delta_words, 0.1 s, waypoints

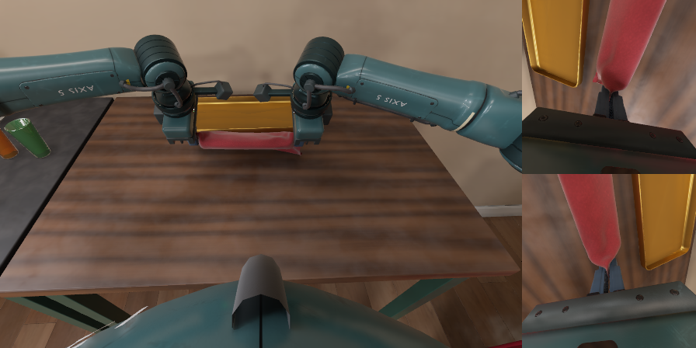R 85 362 431, 0 94 34, -2 -34 94, 5. L -151 359 430, -2 94 34, 3 34 -94, 3. Base. Head 0 48. Camera 433, 0 74 67, 100 0 0

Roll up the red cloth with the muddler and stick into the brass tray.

R right 3 down 6 away 101 tipaway 12 ccw 1 open 2 L right 1 down 7 away 102 tipaway 11 tipleft 1 close 3 B500500500 E501499
